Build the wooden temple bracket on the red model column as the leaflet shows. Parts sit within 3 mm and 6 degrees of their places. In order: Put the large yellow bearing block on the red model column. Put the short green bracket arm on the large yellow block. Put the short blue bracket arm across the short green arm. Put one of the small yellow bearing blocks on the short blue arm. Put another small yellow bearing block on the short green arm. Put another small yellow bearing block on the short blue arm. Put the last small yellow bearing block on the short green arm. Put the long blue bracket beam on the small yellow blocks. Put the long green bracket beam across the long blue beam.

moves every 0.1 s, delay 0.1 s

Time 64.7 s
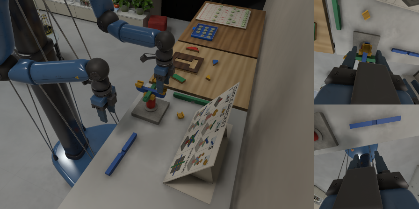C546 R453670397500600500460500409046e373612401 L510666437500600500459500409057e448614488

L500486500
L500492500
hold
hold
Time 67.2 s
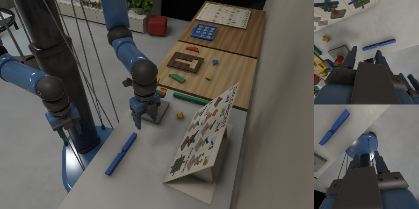C546 R423670372500600500419500442046e356612416 L492659379500600500419500442057e465614453

L507506509500503500500
L516513520500505500500
L523519529500505500500
L527521534500506500500
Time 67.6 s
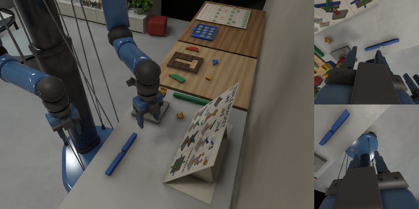C546 R423670372500600500419500441046e356612416 L496662383500600500416500445057e465614457

L528522536500506500500
L527523536500506499500
L528523536500506499500
L529523536500505499500
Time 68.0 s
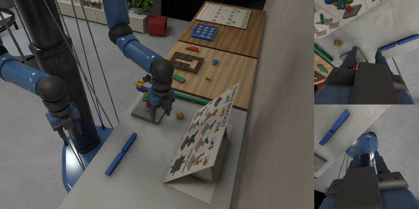C546 R424670372500600500419500442046e356612416 L508672399500600500412499453057e464616466

L529523535500505500500
L529524535501506500500
L529525535501506499500
L529527534500506499500
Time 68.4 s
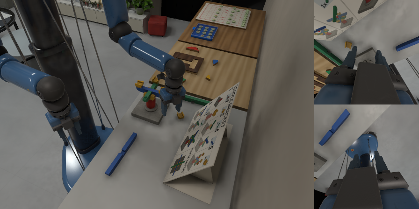C546 R423670372500600500419500442046e356612416 L520683416499600500408499461057e463617471

L526528530500506499500
L522527526500506499500
L516524518501505499500
L509520510501505499500
